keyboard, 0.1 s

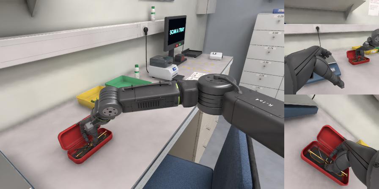R -192 405 445, -5 100 -7, -83 0 56, 14, tips 13 20 104, 13 56 105, 5 37 53, -8 36 47, -19 35 43. L -203 304 136, 11 66 74, 80 38 -46, 81, tips 13 10 103, 18 -89 104, 3 -89 105, -11 -90 102, -24 -88 86. Camera 434, -1 45 89, 100 2 0

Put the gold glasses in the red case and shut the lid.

R> x14
